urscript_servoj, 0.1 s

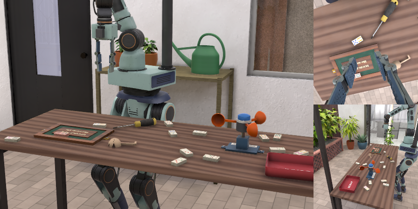R joints 68 23 102 125 -26 62 33, 343 110 279, 0 -1 -100, -25 97 -1, 46. Torso joints 387. Base. Camera 1741 1423 590, -78 -58 -24, -60 80 0
servoj([1.1926, 0.4051, 1.7724, 2.1875, -0.4587, 1.0896, 0.5676])
rq_move(170)
set_torso([0.387])
set_base([0.000, 0.000, 0.0000])

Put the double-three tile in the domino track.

servoj([1.1248, 0.3880, 1.8002, 2.2864, -0.4501, 1.0005, 0.5893])
